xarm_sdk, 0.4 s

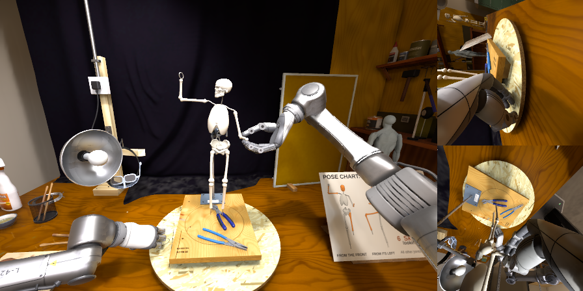R 697 -89 416, 2 100 -7, -27 -6 -96, 6, tips 17 39 134, 24 59 133, 7 63 135, -11 67 132. L 664 241 46, 70 9 -70, -7 100 6, 16, tips 17 -38 132, 23 -70 134, 6 -70 134, -11 -72 131. Base. Head 0 15. Camera 147 -1 541, 97 0 -26, 0 -100 0
right.set_servo_cartesian([696.8, -89.5, 416.4, -94.1, 15.7, -2.1])
right.set_gripper_position(47)
right.move_thumb(16.7, 39.0, 133.7)
right.move_index(24.1, 59.1, 133.4)
right.move_middle(6.8, 62.8, 135.3)
right.move_ring(-11.2, 66.9, 131.8)
left.set_servo_cartesian([663.6, 241.1, 46.2, 174.9, 45.0, -179.7])
left.set_gripper_position(130)
left.move_thumb(16.6, -37.9, 132.4)
left.move_index(23.0, -70.0, 134.4)
left.move_middle(6.3, -69.8, 134.4)
left.move_ring(-11.2, -71.7, 131.4)
base.move(0.0, 0.0, 0.0)
head.move(-0.1, 15.0)

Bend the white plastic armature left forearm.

right.set_servo_cartesian([697.9, -89.0, 415.7, -94.1, 16.0, -2.0])
right.set_gripper_position(147)
right.move_thumb(15.1, 30.6, 133.4)
right.move_index(24.2, 68.2, 134.4)
right.move_middle(6.8, 70.8, 134.6)
right.move_ring(-11.2, 73.9, 131.9)
left.set_servo_cartesian([664.0, 244.8, 37.5, 173.6, 44.4, -180.3])
left.set_gripper_position(200)
left.move_thumb(15.6, -31.0, 134.7)
left.move_index(25.6, -73.4, 135.8)
left.move_middle(6.3, -71.0, 135.8)
left.move_ring(-11.2, -71.5, 131.4)
base.move(-0.1, 0.0, 0.0)
